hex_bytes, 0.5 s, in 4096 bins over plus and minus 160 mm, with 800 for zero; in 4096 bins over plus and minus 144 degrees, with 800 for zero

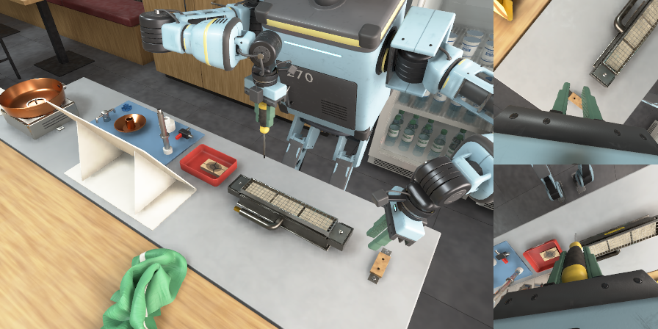R 44 571 825, 1 100 -1, 72 -1 -70, 29. L 277 651 473, -37 93 7, 15 -1 99, 24. Base. Camera 802, -1 67 74, 100 1 0

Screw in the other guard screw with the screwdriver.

800800800800800800FF3800800800800800800C8F80095C800
